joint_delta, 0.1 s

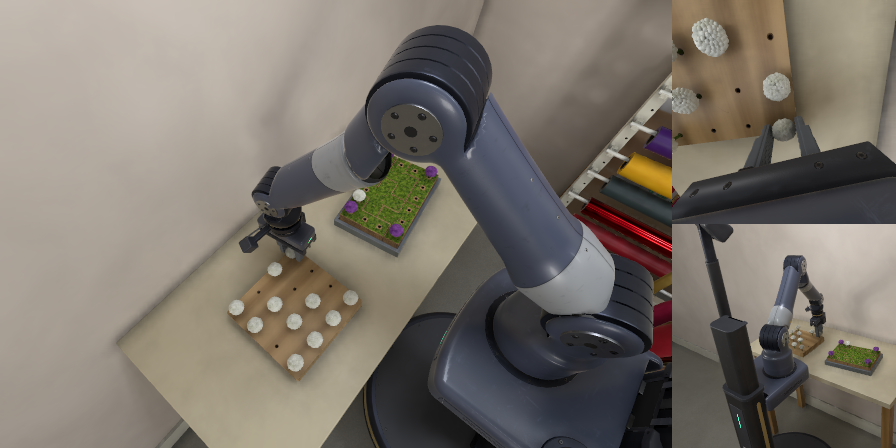R joints -14 55 82 0 43 96, 535 118 58, 0 0 -100, 99 13 0, 32. Torso joints 540. Base. Camera 228 332 770, 33 -40 -86, -78 -63 -1

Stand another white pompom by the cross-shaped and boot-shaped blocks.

R500500500500500500487 B500500500
